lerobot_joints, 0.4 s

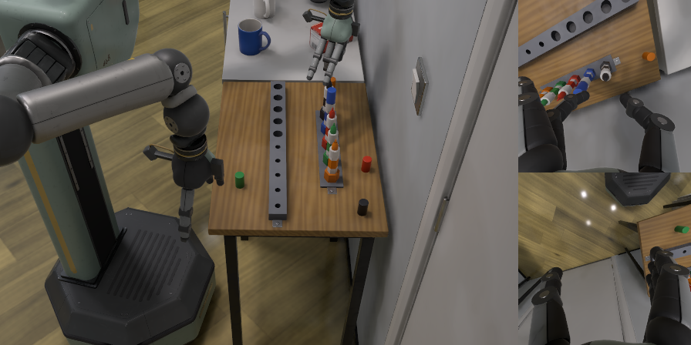R joints 139 57 -128 128 -79 23 64, 417 -301 261, 0 0 -100, 0 100 0, 126, tips 0 -75 145, 23 74 147, 0 74 147, -23 74 147. L joints 116 39 -124 86 -75 22 29, 588 302 202, -2 -1 -100, 26 97 -2, 45, tips 0 33 145, 23 -101 131, 0 -31 146, -23 -102 129. Torso joints 692. Base. Camera 734 -1008 1156, -18 66 -73, 97 25 -1
{"right_j1.pos": 139.0, "right_j2.pos": 57.0, "right_j3.pos": -127.7, "right_j4.pos": 127.5, "right_j5.pos": -79.3, "right_j6.pos": 22.7, "right_j7.pos": 64.2, "right_grip.pos": 100, "right_thumb_x.pos": 0.0, "right_thumb_y.pos": -75.3, "right_thumb_z.pos": 145.1, "right_index_x.pos": 23.0, "right_index_y.pos": 73.6, "right_index_z.pos": 146.7, "right_middle_x.pos": 0.0, "right_middle_y.pos": 73.6, "right_middle_z.pos": 146.7, "right_ring_x.pos": -23.0, "right_ring_y.pos": 73.6, "right_ring_z.pos": 146.7, "left_j1.pos": 115.8, "left_j2.pos": 38.8, "left_j3.pos": -123.6, "left_j4.pos": 85.7, "left_j5.pos": -75.1, "left_j6.pos": 22.3, "left_j7.pos": 28.8, "left_grip.pos": 36, "left_thumb_x.pos": 0.0, "left_thumb_y.pos": 32.5, "left_thumb_z.pos": 144.7, "left_index_x.pos": 23.0, "left_index_y.pos": -100.5, "left_index_z.pos": 131.1, "left_middle_x.pos": 0.0, "left_middle_y.pos": -30.6, "left_middle_z.pos": 146.3, "left_ring_x.pos": -23.0, "left_ring_y.pos": -102.0, "left_ring_z.pos": 129.4, "t1.pos": 692.1, "forward.pos": 0.0, "left.pos": 0.0, "turn_left.pos": 0.0}

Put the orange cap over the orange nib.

{"right_j1.pos": 139.0, "right_j2.pos": 56.9, "right_j3.pos": -127.7, "right_j4.pos": 127.5, "right_j5.pos": -79.3, "right_j6.pos": 22.7, "right_j7.pos": 64.2, "right_grip.pos": 100, "right_thumb_x.pos": 0.0, "right_thumb_y.pos": -75.3, "right_thumb_z.pos": 145.1, "right_index_x.pos": 23.0, "right_index_y.pos": 73.6, "right_index_z.pos": 146.8, "right_middle_x.pos": 0.0, "right_middle_y.pos": 73.6, "right_middle_z.pos": 146.8, "right_ring_x.pos": -23.0, "right_ring_y.pos": 73.6, "right_ring_z.pos": 146.8, "left_j1.pos": 111.9, "left_j2.pos": 49.2, "left_j3.pos": -121.5, "left_j4.pos": 83.4, "left_j5.pos": -76.8, "left_j6.pos": 16.2, "left_j7.pos": 55.2, "left_grip.pos": 37, "left_thumb_x.pos": 0.0, "left_thumb_y.pos": 31.8, "left_thumb_z.pos": 144.6, "left_index_x.pos": 23.0, "left_index_y.pos": -102.8, "left_index_z.pos": 128.9, "left_middle_x.pos": 0.0, "left_middle_y.pos": -31.0, "left_middle_z.pos": 146.3, "left_ring_x.pos": -23.0, "left_ring_y.pos": -102.7, "left_ring_z.pos": 129.3, "t1.pos": 692.2, "forward.pos": 0.0, "left.pos": 0.0, "turn_left.pos": 0.0}
